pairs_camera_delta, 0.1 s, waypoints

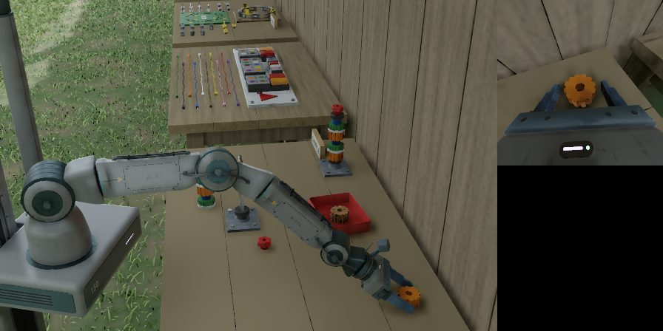R 397 325 1494, 83 55 12, -18 46 -87, 80. Base. Camera 1006, -3 -89 -46

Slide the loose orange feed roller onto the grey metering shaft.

position x=+6 y=+6 z=+2 rotation rx=+0.0 ry=+0.1 rz=-0.1 | base forward=+0 left=+0 turn_left=-0.1
